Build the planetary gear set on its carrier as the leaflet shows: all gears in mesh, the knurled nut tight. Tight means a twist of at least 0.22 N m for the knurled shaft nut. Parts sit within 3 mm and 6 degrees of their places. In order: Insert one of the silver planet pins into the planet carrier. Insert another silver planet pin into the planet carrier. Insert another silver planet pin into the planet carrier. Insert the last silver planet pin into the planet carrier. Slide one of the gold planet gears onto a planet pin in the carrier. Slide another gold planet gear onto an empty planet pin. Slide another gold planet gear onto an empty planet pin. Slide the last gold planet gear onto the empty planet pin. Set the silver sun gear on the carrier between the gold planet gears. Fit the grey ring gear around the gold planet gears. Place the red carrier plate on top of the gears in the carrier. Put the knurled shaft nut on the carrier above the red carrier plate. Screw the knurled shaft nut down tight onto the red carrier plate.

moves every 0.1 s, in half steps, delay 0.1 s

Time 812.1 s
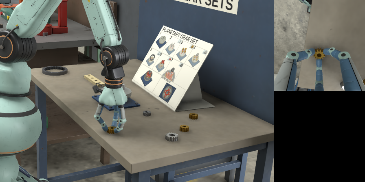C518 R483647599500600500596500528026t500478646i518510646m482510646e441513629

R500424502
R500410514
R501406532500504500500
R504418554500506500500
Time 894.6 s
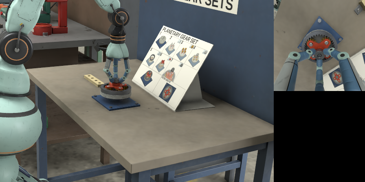C518 R481628676500600500584500554024t500480647i517510647m483510647e423504655

R500500500500610498500
R500498498500610498500
R500498498502610500500
R500500500502610500500
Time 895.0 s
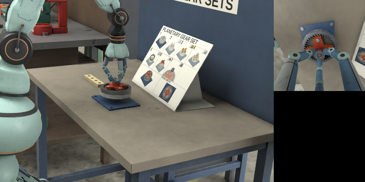C518 R481628676501600500594499466024t500480647i517510647m483511647e423504655

R500498500500610500500
R498498500500608500500
R500500500500610500500
R500498500500610500500
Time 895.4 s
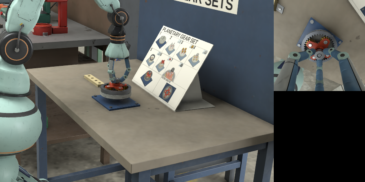C518 R481628676500600500539500408024t500480647i517510647m483511647e423504655

R500498500500610500500
R500500500500608500500
R498498498500608500500
R498498500500610500500
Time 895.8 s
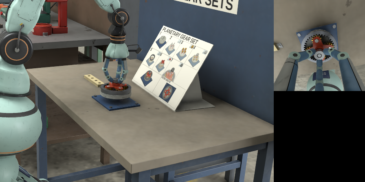C518 R481628676500600500459500409024t500480647i517510647m483510647e423504655

R500500500500602500500
R500498500500564500500
R498498500500522498500
hold
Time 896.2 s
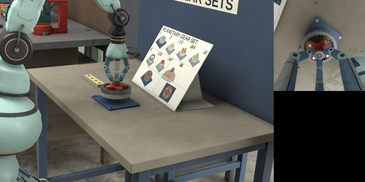C518 R481628676499600500415499447024t500480647i517510647m483510647e423504655

R500498500500500500500
R500498500500498502500t500510496i488493494m510492495
R500498500500488500500t500503499i496498499m503497499
R500498500500474500500t500499500i501500500m499501500
